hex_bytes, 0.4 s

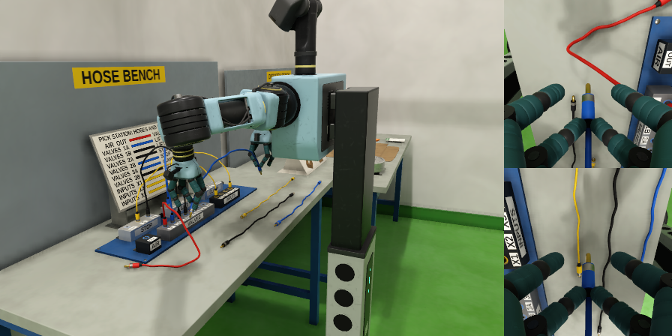R 28 379 1537, -4 100 -8, 90 0 -43, 40, tips 19 -29 131, 19 28 131, -19 10 132, -19 -9 132. L -189 380 1089, 5 99 10, -90 0 43, 40, tips 19 28 131, 19 -28 131, -19 -9 132, -19 10 133. Base. Camera 574, -1 25 97, 100 2 0

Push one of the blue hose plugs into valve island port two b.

810800802800800800A3E8008008008008008008008008008008008007F08007FE800800800A3E800800800800800800800800800800800800800800800
